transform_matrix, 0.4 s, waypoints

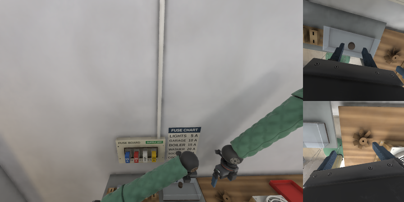R 413 -527 1025, 0 0 -100, 0 -100 0, 110. L 487 -314 1018, 20 -5 -98, -25 -97 0, 55. Camera 150 -34 1667, 90 -25 -35, -27 -96 0
right matrix: 1.000 0.000 0.000 0.413 0.000 -1.000 0.004 -0.527 0.000 -0.004 -1.000 1.025; gripper: 0.110
left matrix: 0.948 -0.248 0.201 0.487 -0.243 -0.969 -0.050 -0.314 0.207 -0.001 -0.978 1.018; gripper: 0.055

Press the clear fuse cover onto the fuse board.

right matrix: 1.000 0.000 -0.002 0.413 0.000 -1.000 0.004 -0.527 -0.002 -0.004 -1.000 1.024
left matrix: 0.945 -0.259 0.201 0.484 -0.254 -0.966 -0.049 -0.307 0.207 -0.005 -0.978 0.974; gripper: 0.110
